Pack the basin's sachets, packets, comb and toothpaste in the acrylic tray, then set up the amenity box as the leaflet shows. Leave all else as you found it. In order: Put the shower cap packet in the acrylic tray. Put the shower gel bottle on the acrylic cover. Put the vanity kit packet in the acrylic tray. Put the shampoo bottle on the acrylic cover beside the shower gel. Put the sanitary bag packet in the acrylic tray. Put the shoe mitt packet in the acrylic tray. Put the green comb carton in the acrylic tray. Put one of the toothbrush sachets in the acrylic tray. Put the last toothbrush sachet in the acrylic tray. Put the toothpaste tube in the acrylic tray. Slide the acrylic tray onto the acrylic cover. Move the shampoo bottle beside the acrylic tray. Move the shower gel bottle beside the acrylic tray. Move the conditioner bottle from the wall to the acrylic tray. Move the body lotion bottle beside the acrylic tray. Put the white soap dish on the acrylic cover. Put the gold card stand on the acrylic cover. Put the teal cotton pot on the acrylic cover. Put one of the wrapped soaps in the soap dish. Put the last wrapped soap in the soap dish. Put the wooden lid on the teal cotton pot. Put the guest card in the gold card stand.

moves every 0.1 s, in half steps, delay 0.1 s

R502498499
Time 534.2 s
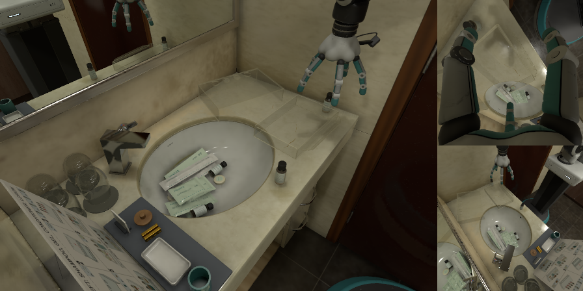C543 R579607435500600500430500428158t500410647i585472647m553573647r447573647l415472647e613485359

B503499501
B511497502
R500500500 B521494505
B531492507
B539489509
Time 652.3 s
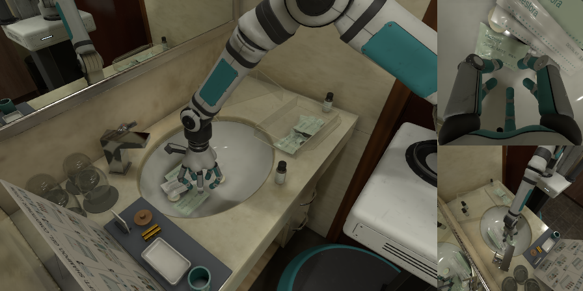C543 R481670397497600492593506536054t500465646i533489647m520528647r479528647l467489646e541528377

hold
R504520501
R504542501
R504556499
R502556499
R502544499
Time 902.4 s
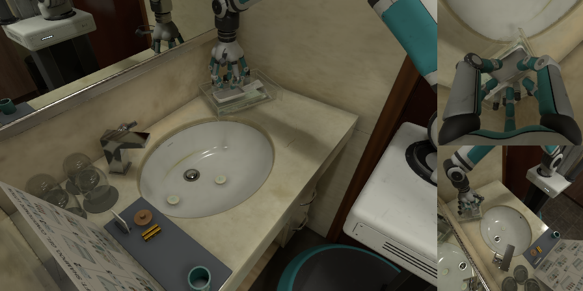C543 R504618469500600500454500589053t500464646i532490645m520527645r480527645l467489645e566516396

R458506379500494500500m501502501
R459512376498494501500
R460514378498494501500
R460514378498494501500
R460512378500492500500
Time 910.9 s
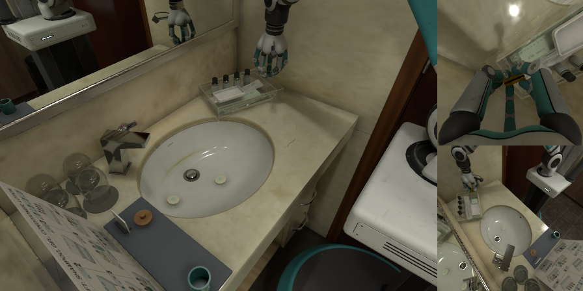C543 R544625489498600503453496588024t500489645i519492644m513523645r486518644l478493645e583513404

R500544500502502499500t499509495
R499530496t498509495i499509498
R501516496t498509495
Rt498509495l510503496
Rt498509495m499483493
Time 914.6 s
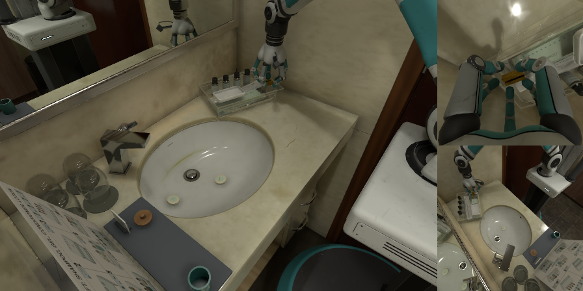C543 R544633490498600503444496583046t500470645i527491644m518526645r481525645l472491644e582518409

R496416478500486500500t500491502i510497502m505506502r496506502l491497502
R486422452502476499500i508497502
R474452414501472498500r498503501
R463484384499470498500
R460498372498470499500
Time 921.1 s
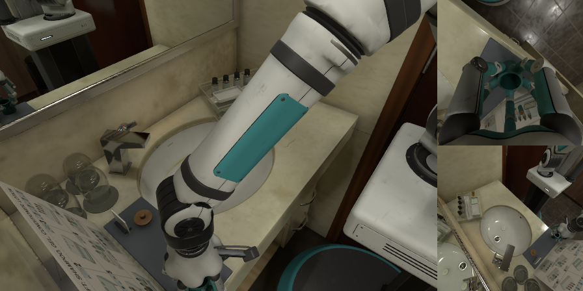C543 R487641310500600500415500447040t500472646i527491647m516523647r483523646l473491647e557506332

R506422521500512500500
R514418546500518500500
R521440584500522500500
R528468615500524500500
R533486632502526499500
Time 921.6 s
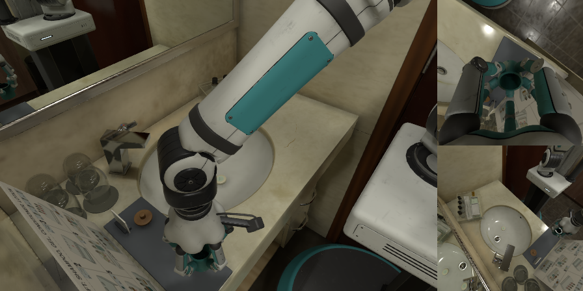C543 R489625320499600500410499457040t500472646i527492647m516523647r483523646l473491647e567498338

R533490634502526499500
R533490632502526499500
R531490633500526500500
R533490634500526500500
R533492634502524499500
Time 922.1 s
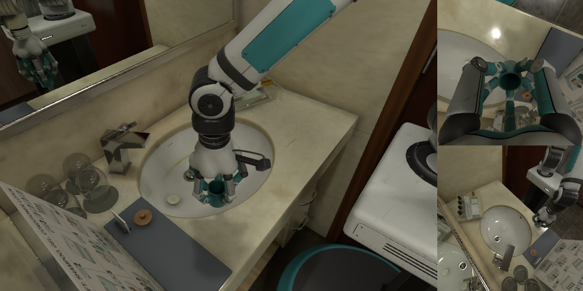C543 R498622359499600499402499483040t500472646i527492647m516523647r483523646l473491646e577493352

R533490634502524499500
R531490635502526499500i484504492m490486492r510487492l514505493
R531490635502526499500
R533492634502526499500
R531490635502524499500
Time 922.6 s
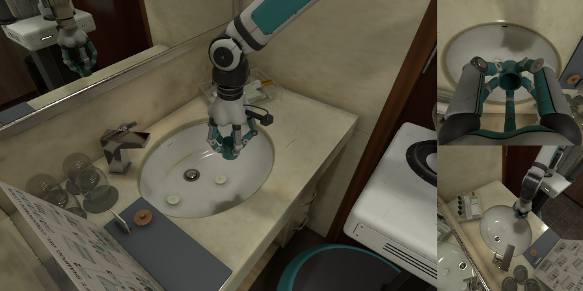C543 R505620391499600499400499504040t500472646i526491647m516522647r484522646l473492646e579493360

R531490635502524499500
R531490635502526499500
R531490635502526499500
R533490634502526499500
R533490634502524499500
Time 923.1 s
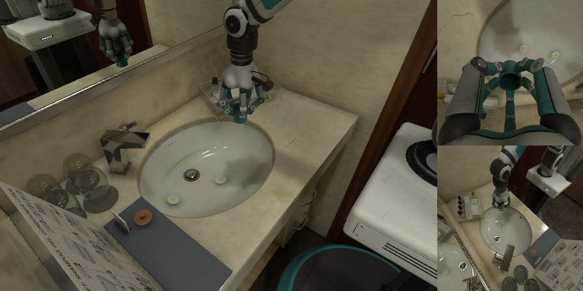C543 R513617426499600499404500527040t500472646i526491646m517522646r484522646l473492646e579497373

R531490635502524499500
R531490635502526499500
R533492632502526499500
R532494630502526499500
R529508621502524499500
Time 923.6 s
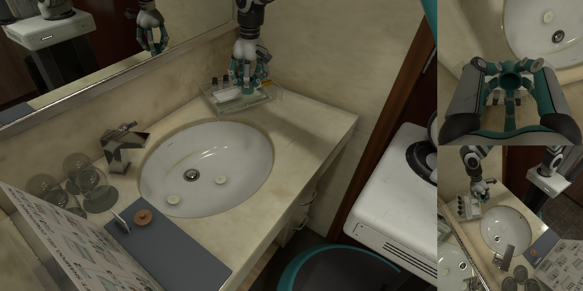C543 R523615465500600499414500551040t500472646i526491646m517522646r484522646l473492646e577508394

R526526603502522499500i485506493m490487493l515504493
R516546560502518501500
R506554521502514501500
R499544498
R499530496
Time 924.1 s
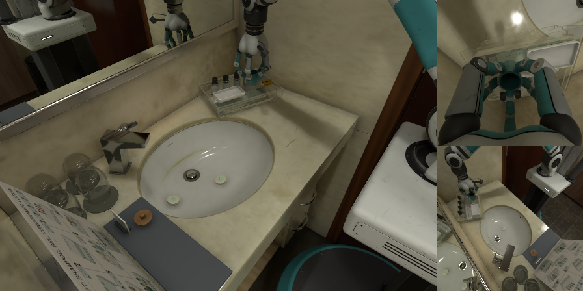C543 R527625483500600500424500564040t500472646i527491646m516522646r483522646l473491646e575518405

R499514498
hold
hold
R501498498
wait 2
Rt500506498i492503497m495493497r505493497l507502497
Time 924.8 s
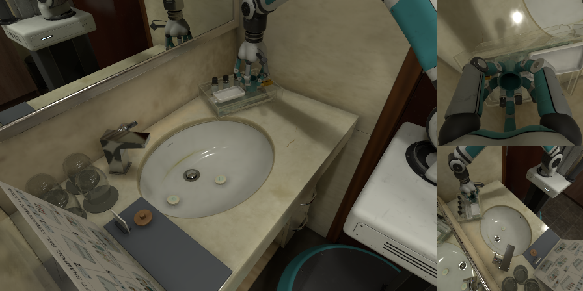C543 R527628483500600500423500564040t500472646i527491646m516522646r483522646l473491646e575519406

Rt500501500i499500500m500499500r500499500l501500500
Rt500499500i501500500m500501500r500501500l499500500
hold
Rt500499499i501500499m500500499r500500499l499500499
Rt500499500m501500500r500501500
Rt500495500i505498500m503504500r497504500l495498500
Rt500494500i506498500m505506500r496506500l494498500
Rm503505499r497504500l495498500
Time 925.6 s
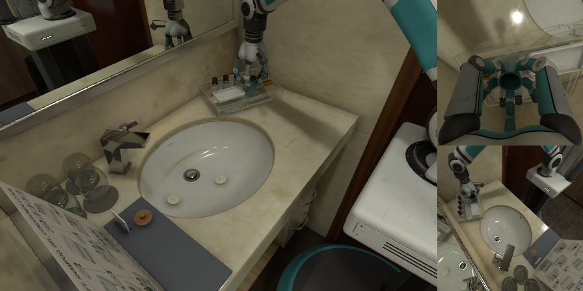C543 R527628483500600500423500564049t500467647i531490647m519526647r481526646l469490646e575519406

Rt500498500m502502500l498499500
hold
hold
R502476499t500503500i497501500m498498500r501498500l503501500
R501452498t500503499i495502499m496496498r503496499l504501499
R497430488500494500500t500501500i499500500m499499500r500499500l501500500
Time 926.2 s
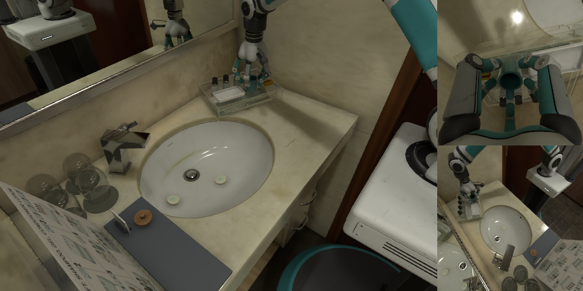C543 R527627483500600500423500564055t500464646i534489647m521529647r479529646l466489646e575518405

R490426472499488498500t500501500i498500500m499498500r501499500l501500500
R474464439499486496500t500505499i494502498m496495498r504495498l506502498
R460512408499484496500t500501500i499500500m499499500r501500500l501500500
R454542393497482497500i501500501m501501501r499501501l499500501
R454548393497482497500
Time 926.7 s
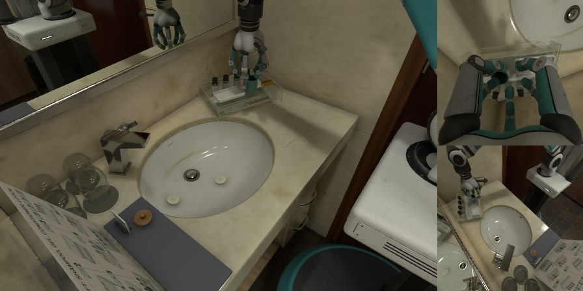C543 R521617471502600500417501556044t500469646i528491645m517524645r482524645l471490645e575511396

R454550393497484497500
R454550393499484496500i501500500
R456550394497482497500
R457554396497482497500
R459566404498484499500
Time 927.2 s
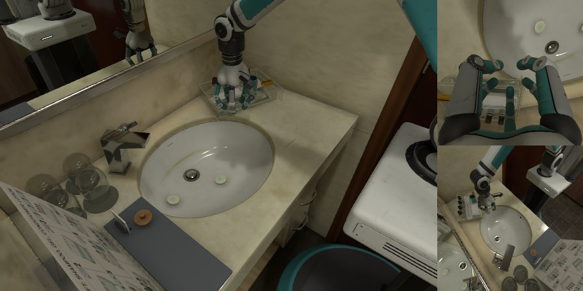C543 R507632440506600498409506541050t500467646i531490647m519526647r480527647l468490647e565510386

R462578413498484499500
R470592426496482499500
R474600439496482499500
R482596453498486499500
R485582463498488499500
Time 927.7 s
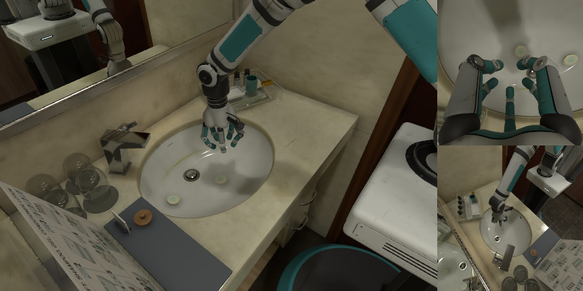C543 R499653421508600497404509527050t500467646i531490647m520526647r480527647l468490647e554518384

R492562473498492501500
R495540483500496500500
R498518492
hold
hold
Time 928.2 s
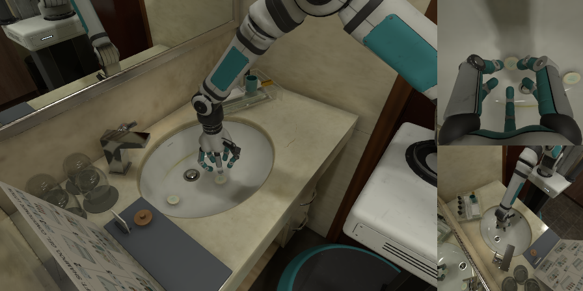C543 R496668414510599497403510521050t500467646i532490647m520526647r480527647l468490647e546527384

hold
hold
R502518501
R501542502
R501560502
R498564501
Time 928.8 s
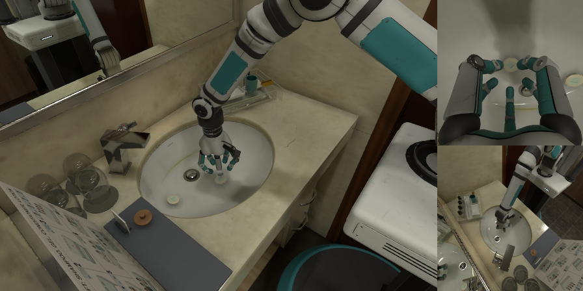C543 R496672414510599497403510521050t500467646i532490647m520526647r480527647l468490647e544530385

R502554499
R504538499
R506524498
R504518499
R502508501
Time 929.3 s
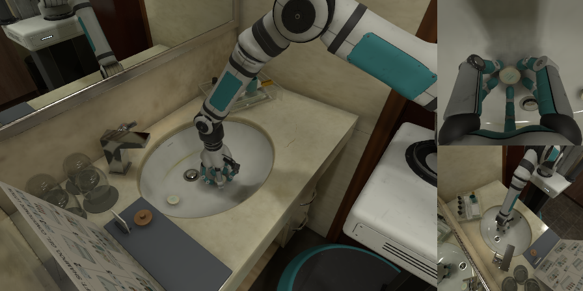C543 R496686414510599497403511521050t500467646i531490647m520526647r480527647l468490647e540539388

Rm500501500
Rm500502500
hold
Ri501500501
R502504499
R502506499r500501500
hold
R504506501t500499501
Ri502501501
Rm501501501
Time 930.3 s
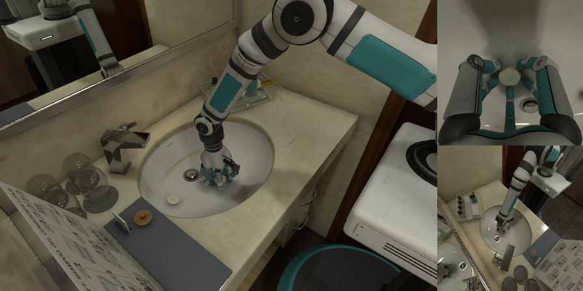C543 R496686414510599496403511521050t500467646i531489646m519527646r481527647l468490647e540540388

Rt500501501i500501501m500500501r501499500l502501500
Rt500504500i496502500m497496500r503496500l505502500
Rt500508500i492503500m495493500r505493500l508503500
R504508499t500506500i490504500m494491500r506492500l505502500
Rt500505500i496502500m497496500r503496500l506502500
Rt500502499i498501499m498498499r501498499l504501498
Rt500504498i495502497m497496497r503496497l508502496
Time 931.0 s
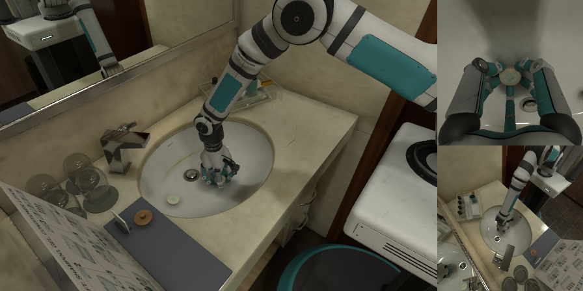C543 R495686415510599497403510521039t500473647i526491647m516523647r484522647l473492648e540540388

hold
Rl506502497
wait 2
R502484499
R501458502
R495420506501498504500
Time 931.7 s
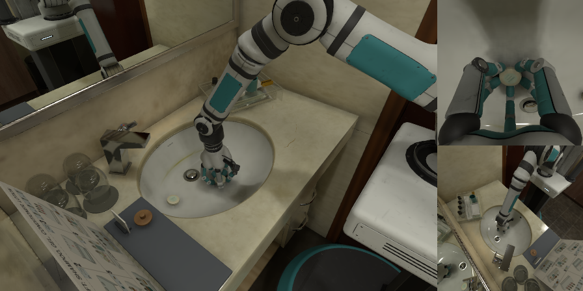C543 R495684415510599497403511521039t500473647i526491646m516523646r484522647l474492647e541537387

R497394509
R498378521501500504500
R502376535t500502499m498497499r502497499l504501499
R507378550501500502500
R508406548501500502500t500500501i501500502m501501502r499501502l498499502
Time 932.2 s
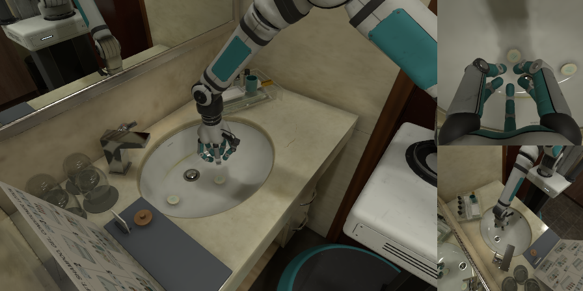C543 R494658419507600498402507521030t500476645i522493645m513519645r487518645l479494644e550522384

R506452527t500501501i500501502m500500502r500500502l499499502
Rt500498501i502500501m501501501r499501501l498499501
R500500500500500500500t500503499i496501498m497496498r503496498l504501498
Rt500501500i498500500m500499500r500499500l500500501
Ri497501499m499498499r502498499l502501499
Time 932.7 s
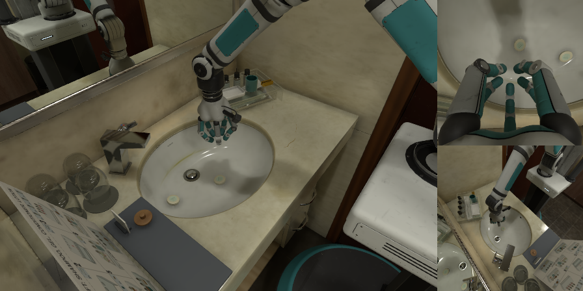C543 R495646425506600498402506521027t500477646i521493645m512517645r488517645l480493645e555516384

Rt500501499i497501499m498498499r502497499l502501499
R503510495t500500499i499500499m499499499r501499499l501500499
R502530487499500498500t500494501i506498501m503505501r496505501l494498501
R501554477t500489502i512496502m508510502r492511502l488496502
R499572469499500498500t500490502i512496502m508510502r492511502l488496502
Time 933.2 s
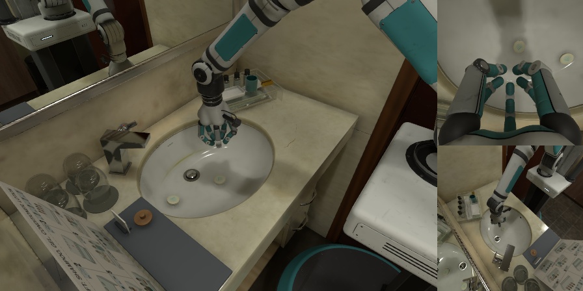C543 R495651424507600498402507521030t500475646i522493645m513518645r487518645l478493645e554518384

R502580466499500496500t500494500
R503578468497500497500
R501562475
R503542480500500500500
R503522489
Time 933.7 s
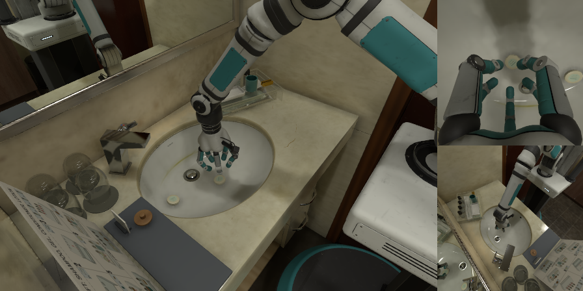C543 R495670416510599496403510521050t500467646i532489647m520527647r480527647l468490647e546528385

hold
hold
hold
hold
R500516500
R500536500
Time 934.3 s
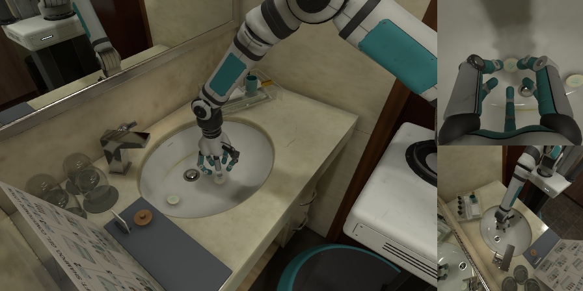C543 R495673415510599497403510521050t500467646i532489647m520527647r480527647l468490647e544530385

R502552499
R504552499
R504540499
R504526499
R504518499
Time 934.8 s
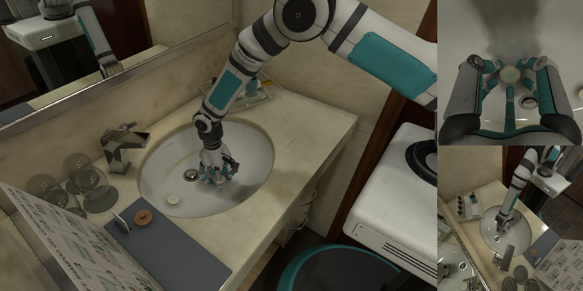C543 R495684415510599497403510521050t500467646i532489647m520527647r480527647l468490647e540538387

R504514499
R502508501
Rm500501500
hold
Ri500501500
Rt500501500i499502500m499499500r501499500l502501500
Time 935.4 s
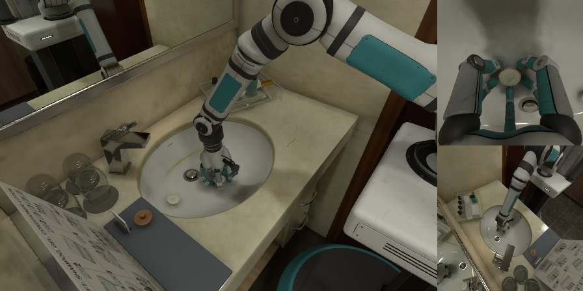C543 R495686414510599496403510521050t500467646i532489646m520526646r481526647l469489647e540540388

Rt500504500i496502500m497496500r503496500l505502500
Rt500508500i492503500m495493500r505493500l508503500
Rt500510500i490504500m494493500r503496500l505502500
Rt500504500i496502500m497497500r503496500l505502500
Rt500501499i498501499m498498499r502497499l504502498
Rt500503498i495502497m496494497r505493497l508502496
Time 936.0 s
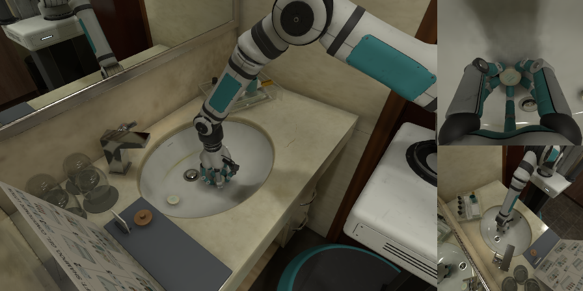C543 R495686415509600497403510521039t500473647i526491647m516523647r484522647l473491648e540540388

Rr504494496
Rr504495497l507502497
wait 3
R506502498
R504500499
R502496499
R502492499
R502488499
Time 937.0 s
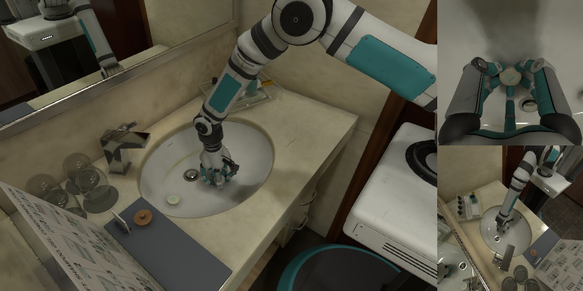C543 R495686415510599497403510521038t500472646i527491646m516522647r484521646l474491647e540540388

R500484500t500504498
R500482500r503496498
R501482502m497494497
R501488502
hold
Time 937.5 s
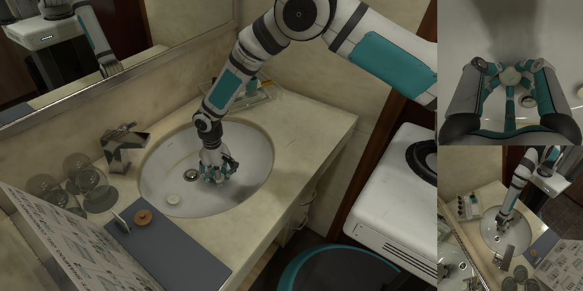C543 R494682415510599497403510521038t500472646i527491646m517522647r484522646l474491647e541537387

R502498499
hold
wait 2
R500476500
R497450503
R495422506
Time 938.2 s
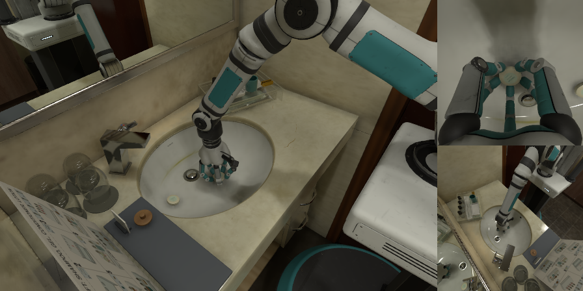C543 R494681415510599497403510521038t500472646i527491646m517522646r484522646l474491647e541536387

R497406509501500502500
R497398520501500504500
R503398530
R506402542501500502500
R509408552501500504500l506501498
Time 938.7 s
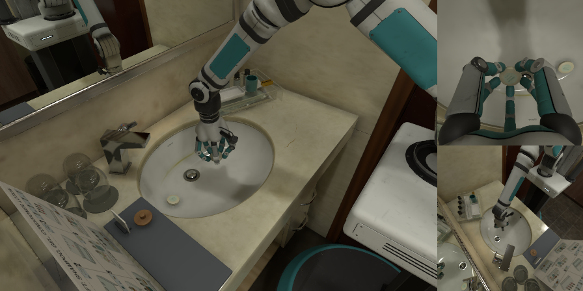C543 R493657419508600498402508521038t500472646i527491646m517522646r484522646l474491647e550521384

R510416564
R513424573501500502500
R514434581501500502500
R515440585501500504500
R516442589
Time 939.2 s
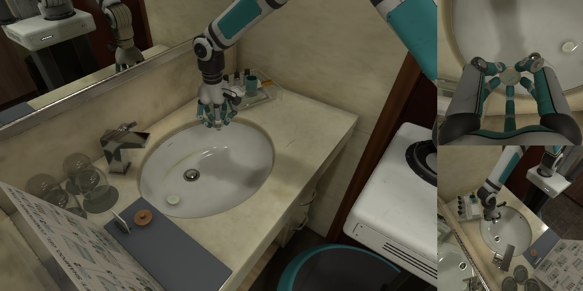C543 R496634439504600498402505521038t500472646i527491646m517522646r484522646l474491647e560514388

R516444589501500502500
R514446590501500504500
R516452589
R516474581503500503500
R512506567
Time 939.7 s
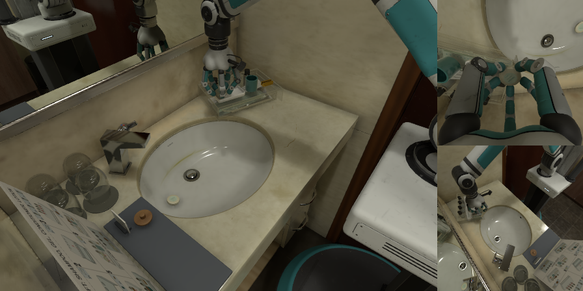C543 R499620462502600499402502521038t500472646i527491646m517522646r484522646l474491647e564518397

R508530539501500502500
R504542513501500502500
R502536499
R501526498
R501514498
